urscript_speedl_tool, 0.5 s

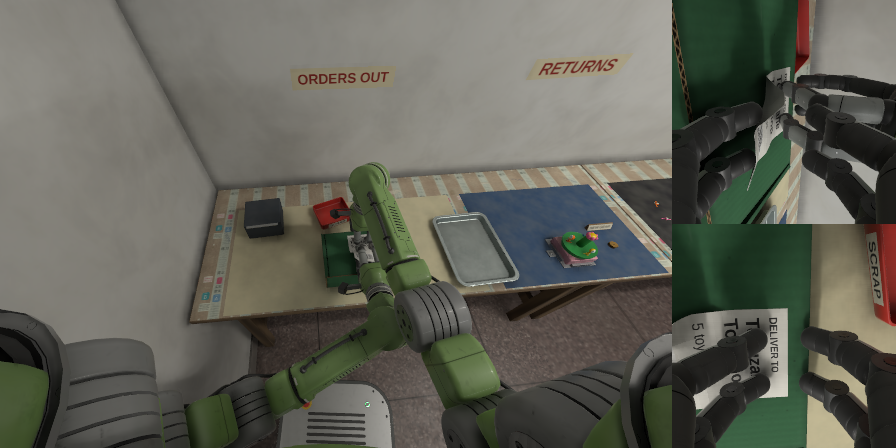R 73 680 457, -1 99 10, -11 -10 99, 22, tips 18 -18 146, 18 19 147, -18 19 147, -18 -19 146. L 82 655 366, -11 44 89, -5 -90 43, 28, tips 19 22 146, 18 -23 147, -18 -28 146, -18 22 147. Base. Camera 1571, 0 81 59, 100 0 0

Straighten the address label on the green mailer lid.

speedl(in_tool([0.000, 0.000, 0.000, 0.00, 0.00, 0.00]), a=5) # right
rq_move(205) # right
set_thumb([0.002, -0.001, 0.002]) # right
set_index([0.000, 0.000, 0.000]) # right
set_middle([0.000, 0.000, 0.000]) # right
set_ring([0.000, -0.003, 0.000]) # right
speedl(in_tool([0.000, 0.000, 0.000, 0.00, 0.00, 0.00]), a=5) # left
rq_move(197) # left
set_thumb([0.000, 0.000, 0.000]) # left
set_index([0.000, 0.000, 0.000]) # left
set_middle([0.000, 0.010, 0.001]) # left
set_ring([0.000, 0.000, 0.000]) # left
set_base([0.000, 0.000, 0.000])
